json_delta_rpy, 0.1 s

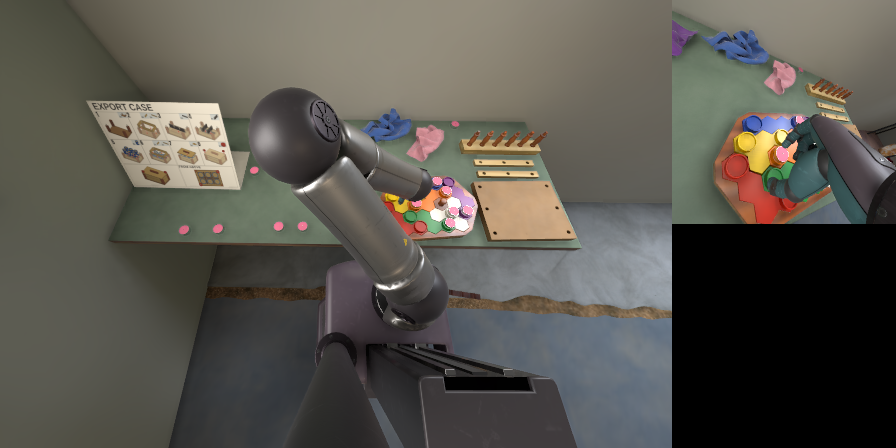R 398 -76 155, 0 1 -100, 82 -57 0, 31, tips 15 15 125, 15 78 126, 6 44 74, -10 40 66, -22 39 59. Base. Camera 1 156 797, 41 0 -91, 0 -100 0

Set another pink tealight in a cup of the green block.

{"arm": {"position": {"x": -7.4, "y": 20.1, "z": 1.0}, "rotation": {"roll": 0.2, "pitch": -0.1, "yaw": -2.7}, "grip": 0.31}}
